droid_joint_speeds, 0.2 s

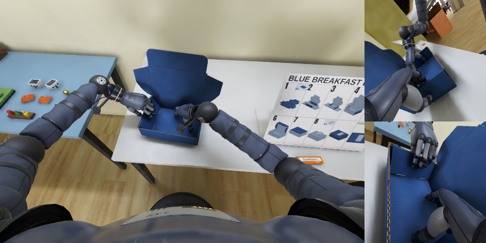R joints 27 21 -51 101 24 -64 17, 492 -15 16, 1 1 -100, 79 61 2, 96, tips 16 -6 124, 21 103 125, 4 106 125, -12 105 122, -28 102 104. L joints 44 38 -52 72 108 -75 -90, 513 156 49, -1 -27 -96, 22 94 -27, 27, tips 16 -30 123, 21 -72 126, 4 -72 125, -13 -72 122, -28 -69 109. Torso joints 719. Base. Head -1 58. Camera 117 -2 636, 53 -1 -85, -2 -100 0

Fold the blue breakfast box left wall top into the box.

[0.00, 0.00, 0.00, 0.00, 0.00, 0.00, 0.00, 0.02, 0.000, 0.000, 0.000, 0.000, 0.000, 0.000, 0.000, -0.006, 0.002, 0.000, 0.000, 0.000, 0.000, 0.000, 0.000, 0.00, 0.00, 0.00, 0.00, 0.00, 0.00, 0.00, 0.91, 0.000, -0.012, -0.003, -0.001, 0.006, -0.006, 0.000, 0.000, 0.000, 0.000, 0.000, 0.000, 0.000, 0.000, 0.000, 0.000, 0.000, 0.000, 0.00, 0.00, 0.00]
